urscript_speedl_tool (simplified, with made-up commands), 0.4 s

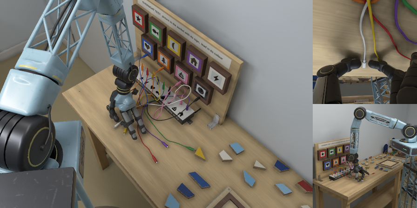R -172 1145 751, -16 94 -31, 76 -8 -65, 17, tips 0 -21 158, 30 125 157, 0 19 160, -30 125 157. Base. Camera 1156, 0 80 60, 100 0 0

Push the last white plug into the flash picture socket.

speedl(in_tool([0.003, -0.002, 0.010, 0.00, 0.00, 0.00]), a=5)
rq_move(229)
set_thumb([0.000, 0.006, 0.001])
set_index([0.000, 0.000, 0.000])
set_middle([0.000, -0.004, 0.000])
set_ring([0.000, 0.000, 0.000])
set_base([0.000, 0.000, 0.000])
